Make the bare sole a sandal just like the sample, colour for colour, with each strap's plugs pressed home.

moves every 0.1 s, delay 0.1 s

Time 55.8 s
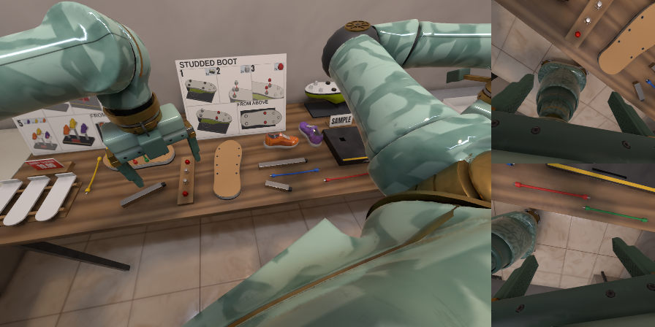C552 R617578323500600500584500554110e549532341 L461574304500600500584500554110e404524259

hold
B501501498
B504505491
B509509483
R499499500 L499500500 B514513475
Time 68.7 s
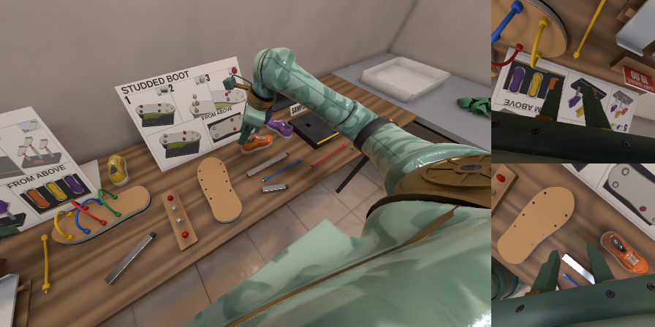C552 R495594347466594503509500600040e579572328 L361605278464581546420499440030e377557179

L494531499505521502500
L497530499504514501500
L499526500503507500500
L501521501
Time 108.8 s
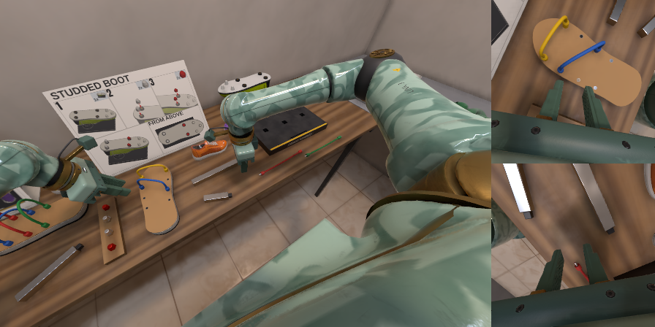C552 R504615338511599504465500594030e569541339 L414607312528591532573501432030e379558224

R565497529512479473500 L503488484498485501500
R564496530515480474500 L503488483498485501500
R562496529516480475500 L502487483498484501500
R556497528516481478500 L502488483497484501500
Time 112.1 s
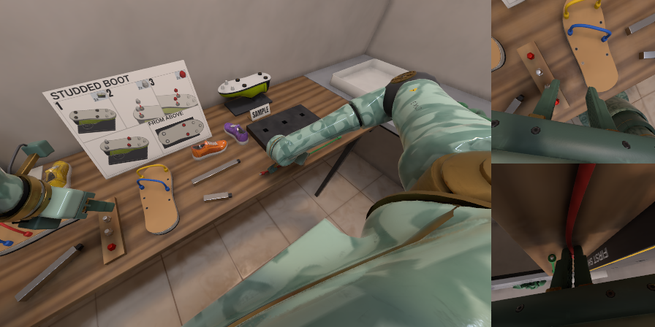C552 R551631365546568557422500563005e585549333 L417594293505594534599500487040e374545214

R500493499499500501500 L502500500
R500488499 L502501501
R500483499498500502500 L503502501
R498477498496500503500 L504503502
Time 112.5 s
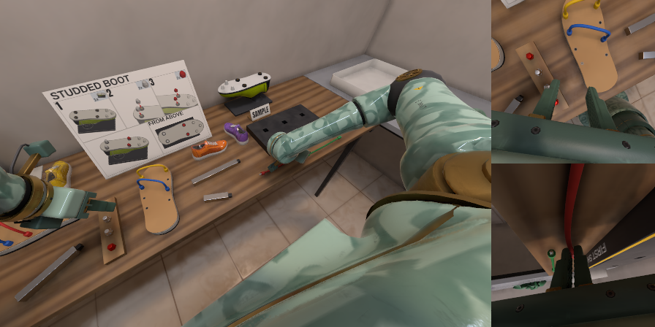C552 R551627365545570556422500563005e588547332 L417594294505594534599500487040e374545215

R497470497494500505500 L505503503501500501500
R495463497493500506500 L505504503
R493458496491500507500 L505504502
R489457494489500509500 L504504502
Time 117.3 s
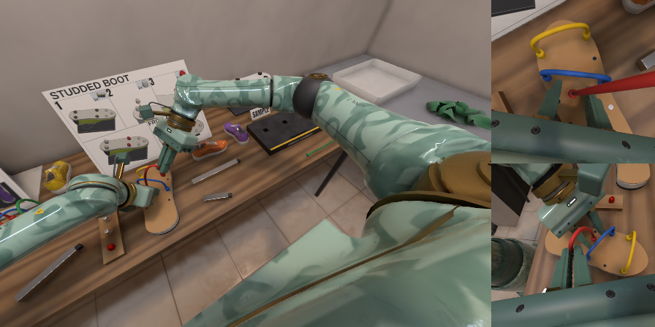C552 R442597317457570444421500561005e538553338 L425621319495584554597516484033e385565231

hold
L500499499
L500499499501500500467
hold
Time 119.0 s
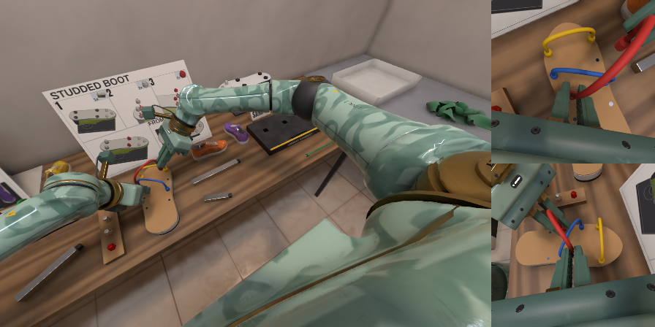C552 R434606327440571463448500585005e539555338 L421617317505584554599503486012e381563225

R499523503501512500500 L495502497500499498500
R500517502501508500500 L498503498
R501511501500505500500 L500502499500500499500
R501507499 L500502500
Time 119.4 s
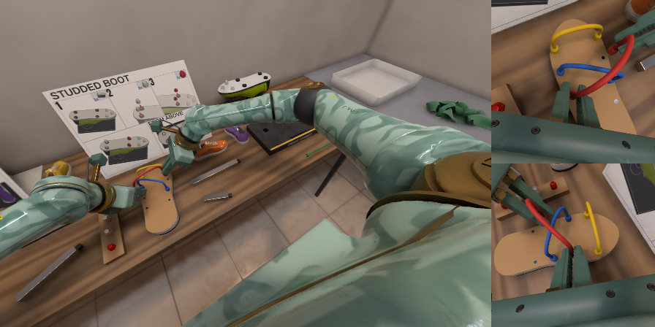C552 R433615328436572473461500592005e540558337 L420618316507584555599501487012e381564223

hold
R500501500
hold
hold
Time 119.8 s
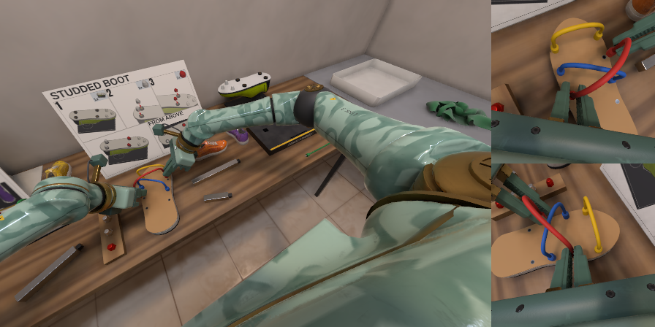C552 R433617328436572474462500593005e540559337 L420619316507584554599500487012e381564223

R499501499 L501502500502500500500
R498503499 L501504500
R499503499 L501504499502500500500
R500503500 L501503500
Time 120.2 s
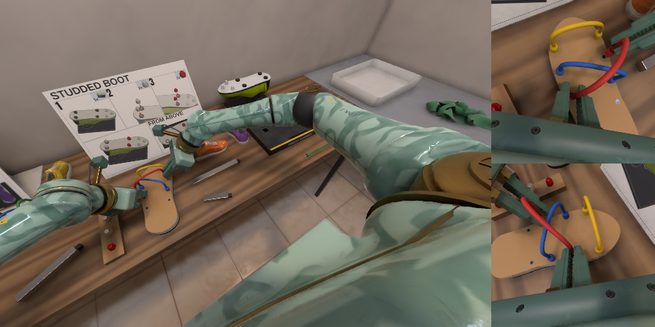C552 R433618328436572474462500593005e539559337 L420620316507582556599500487012e381565222

R501504500 L500504500
R500505499 L500505500
R500507499 L501507499
R500509500 L501508499
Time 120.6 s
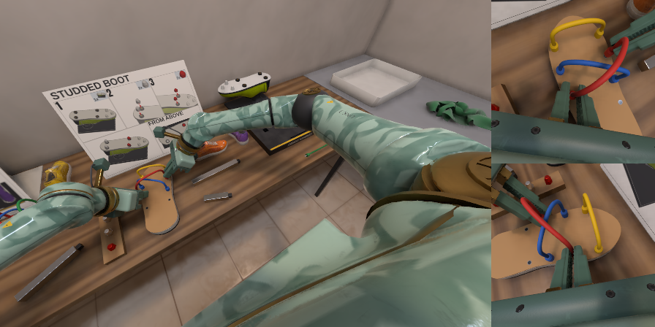C552 R432620328435572474462500593005e539561337 L420622317507582557599501487012e382567222

R501509500501500499500 L500510499
R501510500 L500511499
hold
hold
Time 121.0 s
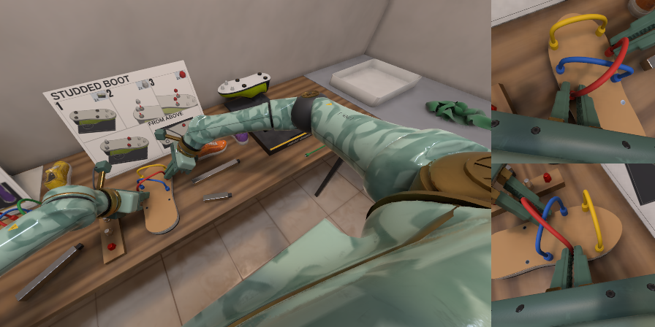C552 R432621328435571474462499593005e538562336 L419623317507581558599501487012e382568222

R500502500 L501503499
R500499500 L501501499
R500499500 L501500499
hold
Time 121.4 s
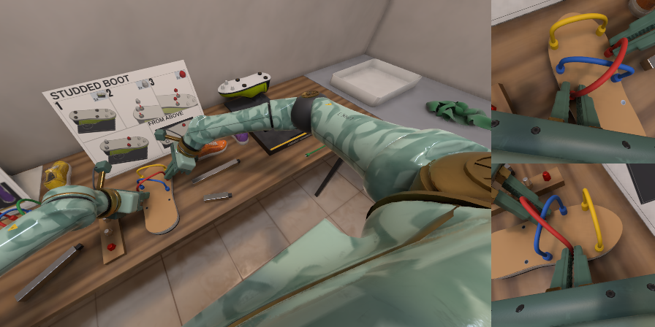C552 R433621328436572474462500593005e539561336 L420623316507582557599501487012e382567222

hold
R500500500500500500525 L501500499499500500518
hold
hold
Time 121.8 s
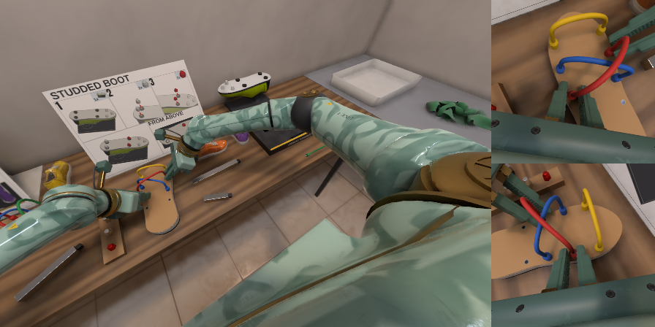C552 R433621328436572474462500593030e539561336 L420623316507582556599501487029e382567222

L500500500
R502497500 L500499500
R504495501 L500498499
R510491503 L500497498e498495499
R517487505500500499500 L499495496
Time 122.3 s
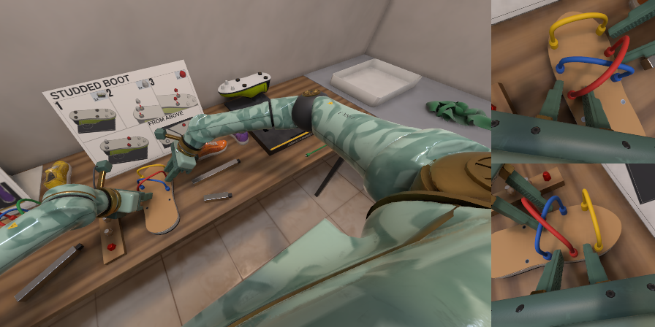C552 R434620328436572474462500593030e541560337 L420623316507582556599501487030e382566222

R527484509502500496500e520480508 L500493495
R537484512503499492500 L500492494
R548485515504498488500 L499492495
R557488517505498485500 L500492495
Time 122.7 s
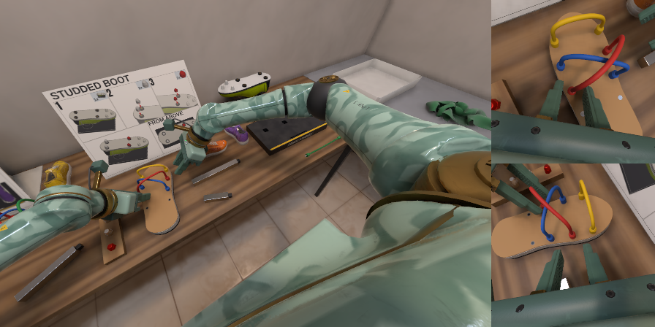C552 R447614333442578477462499592030e552551340 L419620314507582556599501487030e380564220

R562490519506498483500 L500491494
R565492519507497482500e532473499 L499491494
R566494520508497482500e530474497 L499491493
R566496520508498481500 L500491492499501500500
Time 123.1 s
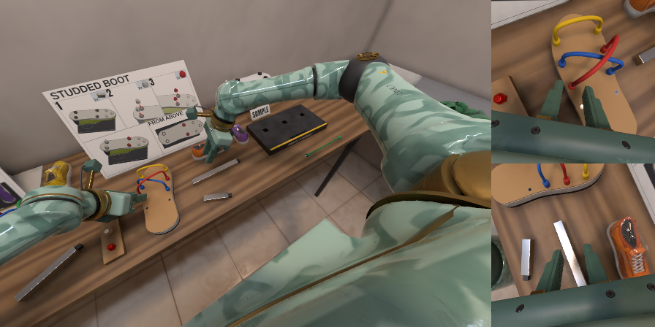C552 R474610342463592484459499591030e567540340 L419617312507582556599501487030e379562218

R567499520507498481500 L500491491498502500500
R567500521507498481500 L499490490497502500500
R568500521508498481500 L500489489497503500500
R568500521509498481500 L500489488496503500500
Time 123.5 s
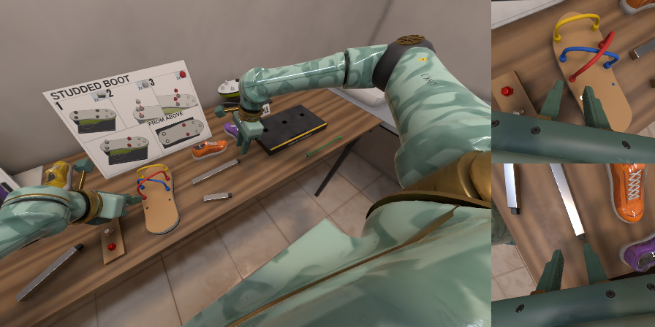C552 R503610352489599495456499590030e579535336 L419613308508584554599500484030e377559216

R567500521509497481500e524493490 L500490487496503501500
R568500521509498481500e523494489 L499490488496503501500
R568500522509498481500 L499490488496503500500
R568499522509498482500 L500489488496503500500
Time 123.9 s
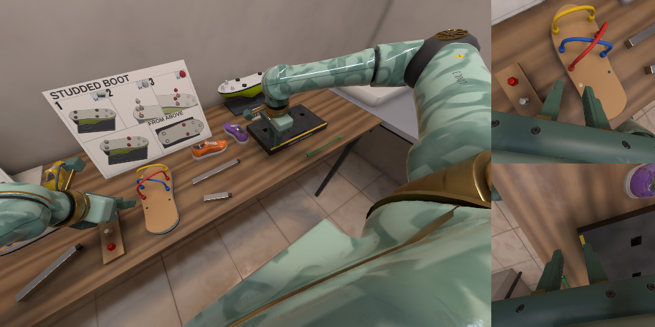C552 R532609361515598509453499588030e590533331 L419608302510587548598500480030e375554213

R568500521509498482500 L500489487496503501500
R567501521509498481500 L499489487496503501500
R567503521509498481500 L499490488496503501500
R567505521510498482500 L499490488496503501500
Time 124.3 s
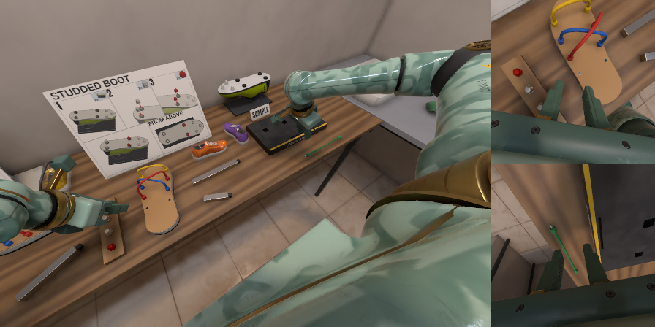C552 R560610371539589523450500586030e600536324 L418604297511590543597500475030e374551211

R565506521510498482500 L499489488497503501500
R559507519509498484500 L500489488497503501500
R547511515508499487500 L499489488496503501500
R534515510506499490500 L499490488496503501500
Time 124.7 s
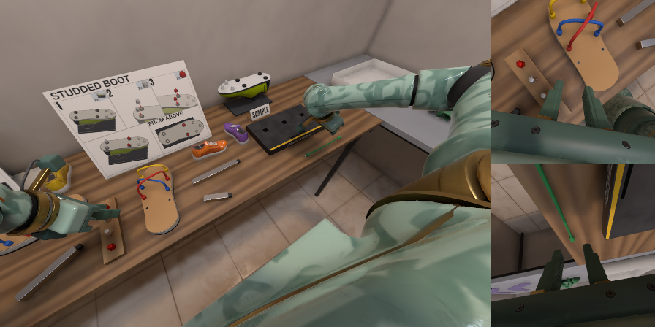C552 R585613380557574535448500585030e606540320 L418599292511592538596500471030e373547209

R520518507504499494500 L499490488496503501500
R510518503502499497500 L500491489497502500500
R503516501 L500493492498502500500
R501511500 L499495495498501501500
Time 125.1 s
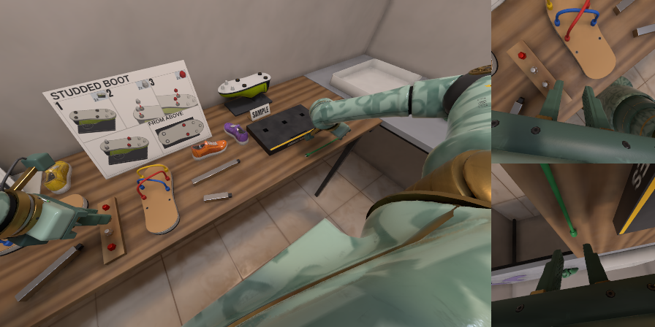C552 R593621382562568539447500585030e604542321 L418595287512594533594499467030e373544207

R500506500 L500497497
hold
L500500499
hold
